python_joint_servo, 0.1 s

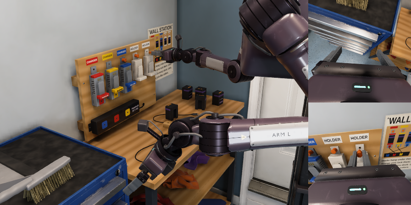R joints 14 11 45 74 -31 -5 -1, 629 -579 352, 96 -26 -4, -26 -97 0, 16. L joints -42 3 22 129 -31 -42 22, 365 302 218, 65 -1 -76, 0 -100 1, 110. Torso joints 945. Base. Camera 68 941 719, 33 -87 -37, -94 -34 -3
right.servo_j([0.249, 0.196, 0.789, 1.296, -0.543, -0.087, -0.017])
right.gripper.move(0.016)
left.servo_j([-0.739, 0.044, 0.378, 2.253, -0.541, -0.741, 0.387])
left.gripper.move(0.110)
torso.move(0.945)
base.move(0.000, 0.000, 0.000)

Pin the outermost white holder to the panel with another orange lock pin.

right.servo_j([0.260, 0.207, 0.789, 1.254, -0.545, -0.036, -0.031])
right.gripper.move(0.000)
left.servo_j([-0.740, 0.044, 0.378, 2.253, -0.541, -0.740, 0.387])
